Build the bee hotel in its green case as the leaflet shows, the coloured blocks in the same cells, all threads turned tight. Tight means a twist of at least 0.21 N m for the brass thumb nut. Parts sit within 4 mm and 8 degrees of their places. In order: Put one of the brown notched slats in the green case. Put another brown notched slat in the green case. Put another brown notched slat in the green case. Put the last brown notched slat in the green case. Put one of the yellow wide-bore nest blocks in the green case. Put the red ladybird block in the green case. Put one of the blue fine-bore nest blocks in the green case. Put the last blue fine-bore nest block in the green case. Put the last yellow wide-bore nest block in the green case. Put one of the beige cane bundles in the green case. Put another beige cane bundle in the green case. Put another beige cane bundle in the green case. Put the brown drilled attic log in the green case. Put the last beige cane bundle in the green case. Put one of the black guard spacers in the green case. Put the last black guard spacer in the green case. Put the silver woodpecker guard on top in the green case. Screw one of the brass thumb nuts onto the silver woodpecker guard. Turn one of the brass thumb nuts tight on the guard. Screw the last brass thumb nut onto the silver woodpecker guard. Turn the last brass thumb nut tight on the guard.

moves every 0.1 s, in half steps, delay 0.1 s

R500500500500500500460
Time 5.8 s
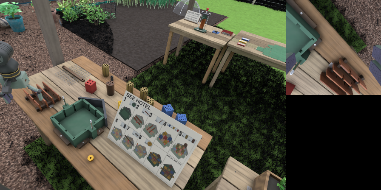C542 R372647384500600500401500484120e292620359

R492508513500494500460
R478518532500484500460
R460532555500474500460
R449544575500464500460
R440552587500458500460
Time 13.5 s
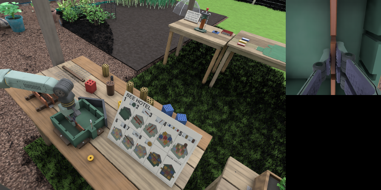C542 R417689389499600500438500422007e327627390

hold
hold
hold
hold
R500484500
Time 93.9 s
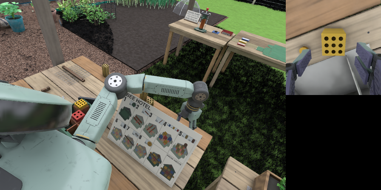C542 R568670381500600500552500414078e478616386

Re497474490
Re497454480
Re497448476
hold
hold
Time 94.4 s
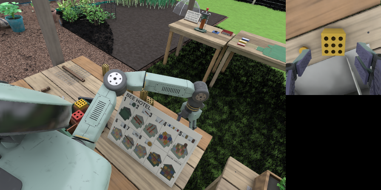C542 R568670381500600500552500414078e478609383

hold
hold
R500518500e498514508
R500536498500502500500e499536518
R500552498e499552524
R500552500e501554522
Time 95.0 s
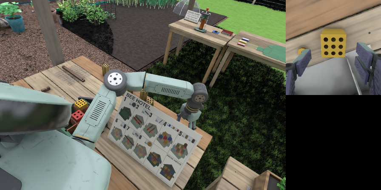C542 R568673380500600500551500414078e478611384

R500544500e499542516
R500532500
R500516500
hold
R500500500
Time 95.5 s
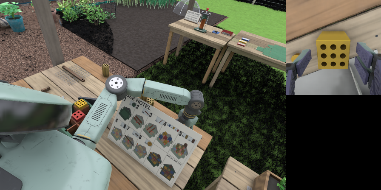C542 R568683380500600500551500414078e478620388

hold
R500500500500500500471
hold
hold
hold
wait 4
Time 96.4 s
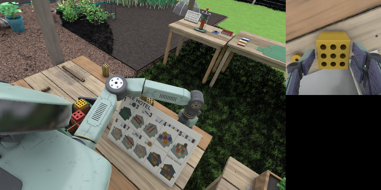C542 R568683380500600500551500414061e478619388

hold
hold
R498496500
R496470504
R491440513
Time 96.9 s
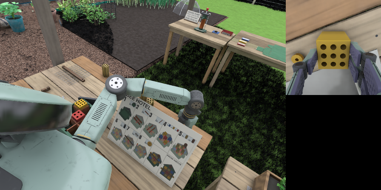C542 R568681381500600500551500414054e478619387

R468416536500498500500e468474500
R444408563500496500500e447488511
R421414589500494500500e431490514
R404426602500492500500
R397440598500492500500
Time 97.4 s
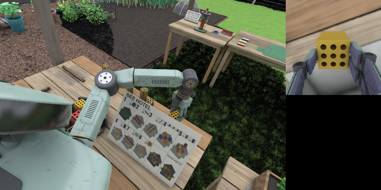C542 R555661395500600500554500416054e468615389

R393446594500492502500
R393456582500494502500
R390460576500492502500
R391466562500492500500
R391468554500492500500
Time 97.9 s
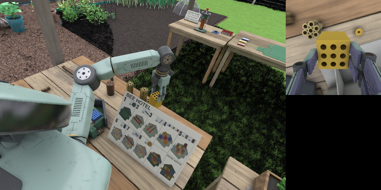C542 R527649417500600500559500419054e447611389

R394474540500492502500
R394474532500492502500
R391476520502492502500
R390476510500492500500
R394480496500492500500
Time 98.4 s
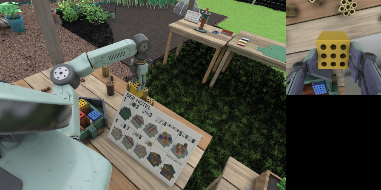C542 R499642426500600501565500424054e426608384

R397482486500492502500
R396484472500492502500
R394484462498492502500
R393490450498492500500e410494431
R394494440498492500500e411496423
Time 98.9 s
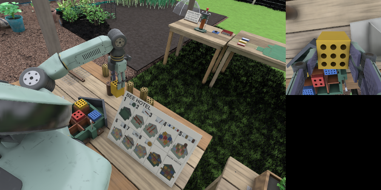C542 R469638418500600501571500429054e399607369

R398498426498492500500
R399502416498492500500
R400510404498492500500
R402520395498492500500
R408534389498494502500
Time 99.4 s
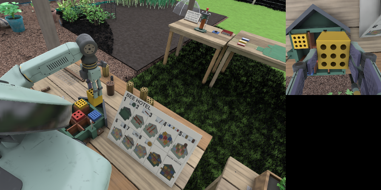C542 R443640396500600501576501434054e375612344

R414548389498494502500e432542368
R428568400496494500500e453512346
R445580419e473498351
R467578446498498500500e486508399
R485562475e490524457
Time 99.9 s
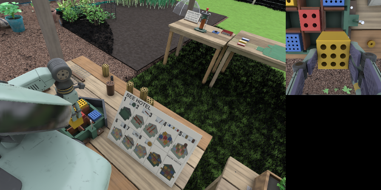C542 R426655374500600500578500437054e365617315

R496538492e493518488
hold
R500500500
hold
hold
hold
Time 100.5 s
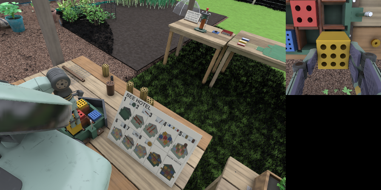C542 R425662372500600500578500438054e364620309

R500506502
R498512504498500500500
R498520502
R500524500
R502530500
R500536500
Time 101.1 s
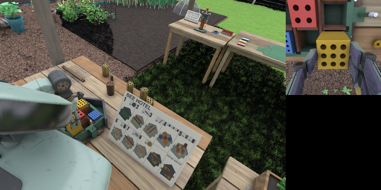C542 R425666372500600499578500438054e363623310

R500540500
R500538500
R500538500
R500536500
R500528500
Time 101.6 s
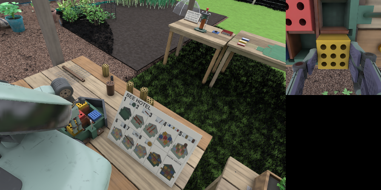C542 R425676372500600499578500438054e362627310

R500518498
hold
R500502500
hold
hold
R500500500500500500522
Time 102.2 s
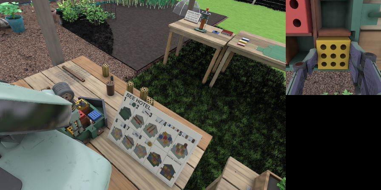C542 R425680372500600499578500438054e361629310

hold
hold
hold
hold
hold
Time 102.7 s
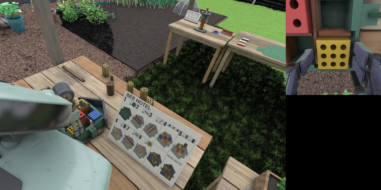C542 R425680372500600499578500438074e361629310

R500484500
R500452500
R508438530500502500500
R525450585500506498500
R543470630500512498500
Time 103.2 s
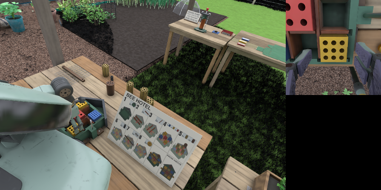C542 R426672374500600500578500437076e362625311

R554484645500514500500
R564490637500514502500
R569492624502514502500
R579494614504514500500
R586496605504514500500
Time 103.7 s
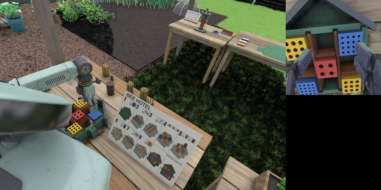C542 R439667407500600498570499429076e374618347

R593498589502514500500
R601500578502514500500
R606500564502514500500
R613500556504514500500
R621500541504514500500
